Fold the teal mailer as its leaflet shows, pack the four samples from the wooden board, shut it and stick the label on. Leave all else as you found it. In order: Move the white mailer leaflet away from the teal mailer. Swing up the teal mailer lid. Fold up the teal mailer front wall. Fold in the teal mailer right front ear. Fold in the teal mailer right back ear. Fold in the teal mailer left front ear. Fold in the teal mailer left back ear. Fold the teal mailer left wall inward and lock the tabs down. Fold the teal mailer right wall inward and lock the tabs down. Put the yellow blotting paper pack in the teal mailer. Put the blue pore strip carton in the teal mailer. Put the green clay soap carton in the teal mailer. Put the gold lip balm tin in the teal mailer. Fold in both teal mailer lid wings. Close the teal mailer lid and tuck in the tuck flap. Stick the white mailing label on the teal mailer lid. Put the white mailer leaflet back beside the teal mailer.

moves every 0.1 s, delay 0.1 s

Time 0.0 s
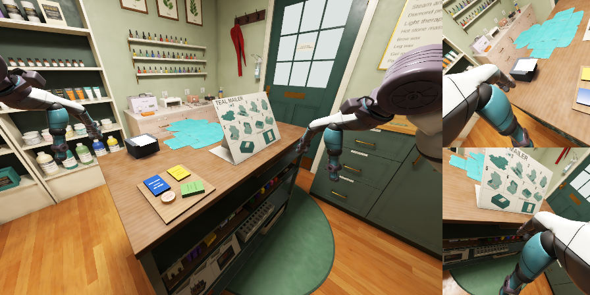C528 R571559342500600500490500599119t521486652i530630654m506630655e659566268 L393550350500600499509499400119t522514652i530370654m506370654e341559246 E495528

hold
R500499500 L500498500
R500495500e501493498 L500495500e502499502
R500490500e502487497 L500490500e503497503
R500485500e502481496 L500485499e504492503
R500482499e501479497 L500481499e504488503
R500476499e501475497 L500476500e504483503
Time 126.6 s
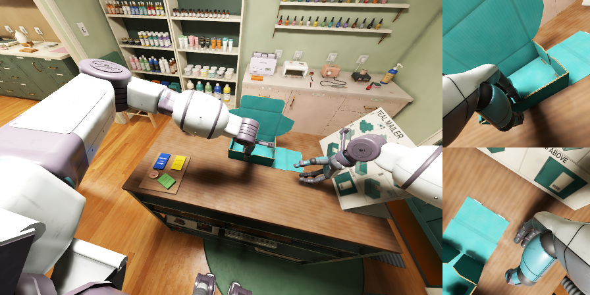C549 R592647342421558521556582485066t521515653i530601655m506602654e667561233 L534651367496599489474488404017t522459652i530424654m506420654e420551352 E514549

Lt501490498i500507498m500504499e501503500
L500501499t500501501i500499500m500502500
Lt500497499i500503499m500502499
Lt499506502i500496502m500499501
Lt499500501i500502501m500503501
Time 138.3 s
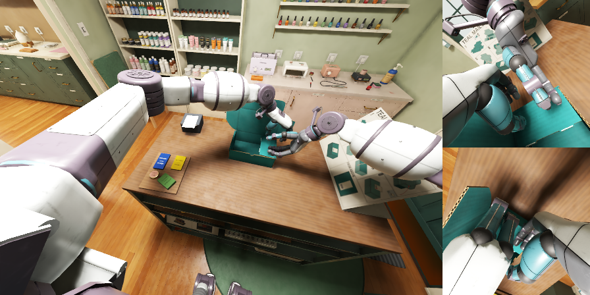C548 R560630370408532524531595492050t521523653i530593655m506593655e657570259 L572637385502600507403500522042t521473653i530411654m506411654e443559355 E514549

L501526502e504512498
L500523502
L500524501
L500525501
Rm500507500 L500524501t500498500m500501501
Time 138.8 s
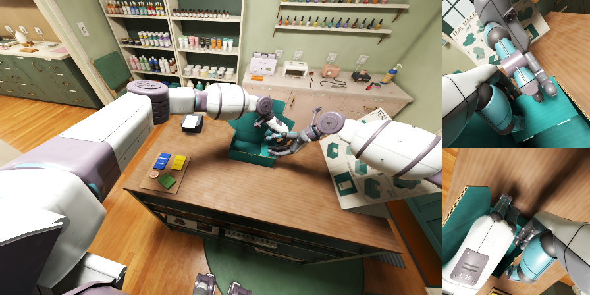C548 R560630370408532524531595491050t521523653i530593655m506594655e657570260 L572649385502600507403500522042t521473653i530411654m506411654e445566354 E514549

L499519501m500499500
L498512502t501492499i499503500m500501500
hold
L501503500
R501503500 L503501500t500496500i500502500m500502500
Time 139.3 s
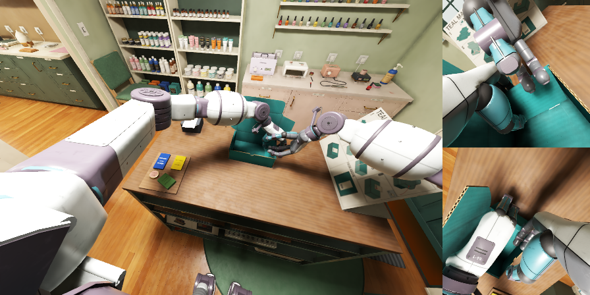C549 R560630370408532524531595491050t521523653i530593655m506593654e657569259 L571655385502600507403500522036t522468653i530413654m506411654e445569353 E514549

R501500500 L504501499
R501497500m500507501e502496498 L504501500t500495500i500502500m500502500e504497501
R501494500 L504501499t501495499i500502500m500502500
R501491500m499502500 L504501499t501494499i500503500m500503500
R500491500m500496499 L503501499t501493498i500505499m500504499
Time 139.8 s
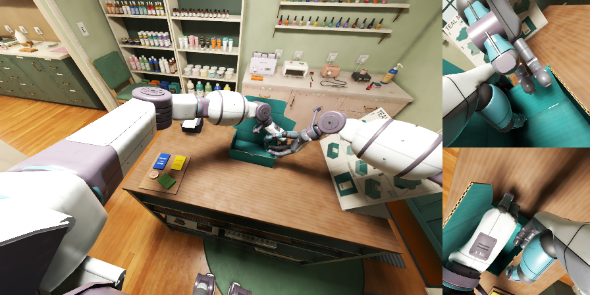C549 R560628370408531524530595492053t521523653i530593655m506600655e657568259 L573656385502600507403500522032t521466653i530415655m506413655e446568352 E514549

R500494500m500494499 L503501499t501492498i500505499m500504499
L502501499t501492498i500505499m500504499
Rm500497500 L503501499t501492498i500505499
Lt500492499i500505499m500503499
Rm500499500 Lt500492498i500505498m500503499
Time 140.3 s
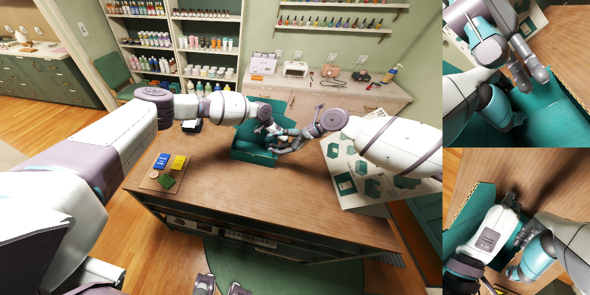C549 R560626370408531524530595492050t521522653i530593655m506594654e657567259 L574656384502600507403500522023t522462652i530419654m506417654e447568352 E514549

R500501499 L500501499t500491498i500506498m500504499
Lt500490498i500507499m500505499
Li500508499
Lt501488497i500509498m500505499
Lt501486496i500510497m500507498
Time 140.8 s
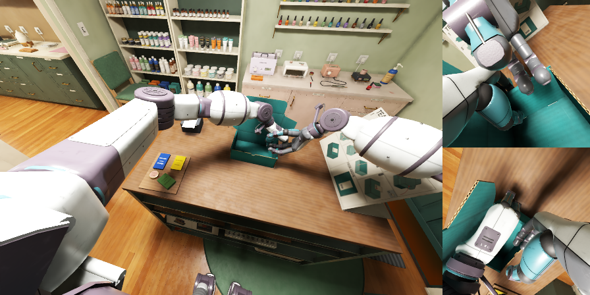C549 R560626370408531524530595492050t521522653i530593655m506594654e657567258 L574656384502600507403500522022t522461653i530420654m506418654e447568352 E514549

Lt501485496i500511497
Lt501484495
hold
Lt501483495i499512497m500507498
Lt501482494i499513496m500508497
hold
Lt502479493i500514495m501509497
hold
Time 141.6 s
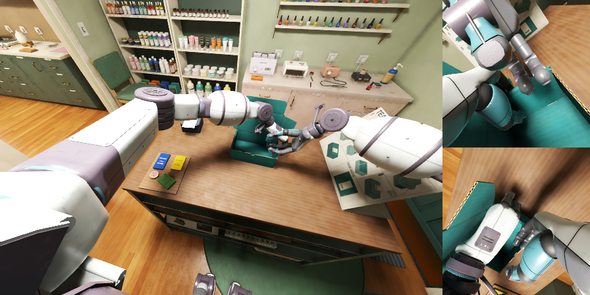C549 R560626370408531524530595492050t521522653i530593655m506594654e657567258 L574656384502600507403500522019t521460652i530421654m506419654e447568352 E514549

R499501499 L499500499t502478493i500515495
Lt502477492
hold
Lt502475491i500516494m500510496
L500500500
Lt502474490i500517494
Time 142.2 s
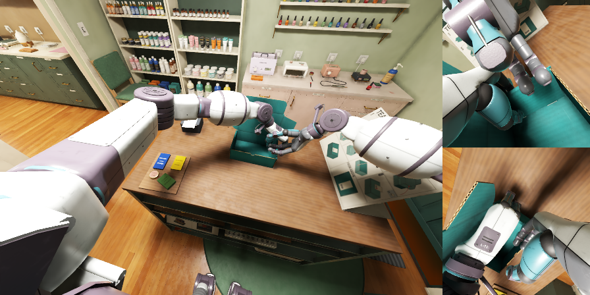C549 R560626369408531524530595492050t521522653i530593655m506594654e657567258 L574656384502600507403500522017t522459652i530422654m506420654e447568352 E514549

hold
Lt502475490i499518494m501510496
hold
Lt502481493i499515495m500508498
Lt502480492
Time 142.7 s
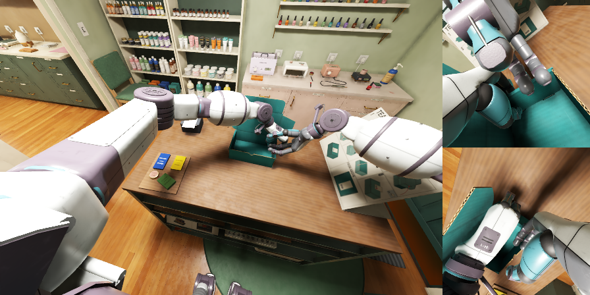C549 R560626369408531524530595492050t521522653i530593655m506594654e657567258 L574656384502600507403500522004t522451650i529427652m506425652e447568352 E514549

Lt502479492i500516494
Lt503477491i500517494m501509497
hold
hold
Lt502476490i499518493m500510496
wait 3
R500506500
R500511500
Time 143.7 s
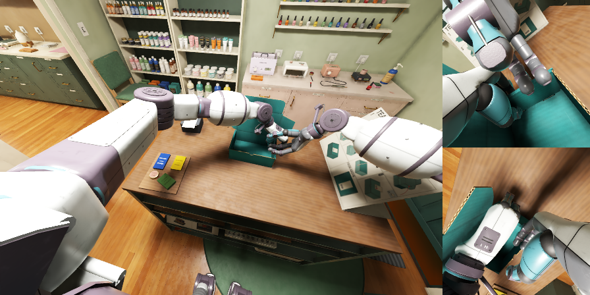C549 R560626369408531524530595492050t521522653i530593655m506594654e657568258 L574656384502600507403500522004t521451651i529428653m506426653e447568352 E514549

R500513499
R500510500
R500510500500501500500
R500513500
Rm500506501
